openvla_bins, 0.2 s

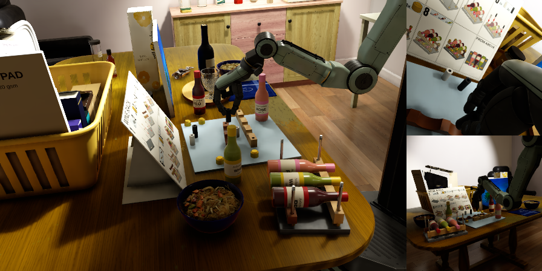R 90 -91 1317, 5 88 48, -97 -7 24, 10, tips 20 40 148, 31 69 149, 8 68 150, -14 51 68. Base. Camera 666, -6 -88 -47

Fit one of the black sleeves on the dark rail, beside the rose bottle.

146 132 95 128 128 128 0 128 128 128 128 128 128 128 128 128 128 128 128 128 128 128
